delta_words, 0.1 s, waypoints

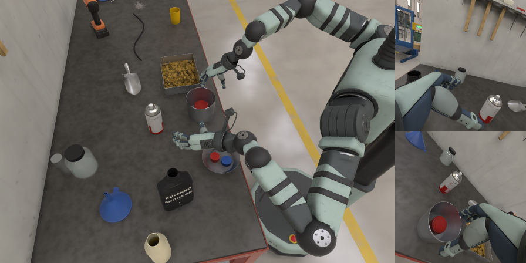R 60 738 768, 0 100 2, -100 -1 7, 76, tips 13 -5 105, 17 83 105, 4 83 105, -11 84 102. L -35 670 494, -45 42 79, 87 0 50, 81, tips 13 11 103, 17 -86 105, 3 -90 106, -11 -90 102. Camera 910, -1 81 59, 100 1 0

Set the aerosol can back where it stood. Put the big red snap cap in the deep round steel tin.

R right 10 up 10 cw 1 open 1t500500500i500501500m500500500r500500500 L right 1 down 1 near 1 tipaway 0t500500500i500497500m500500500r500501501
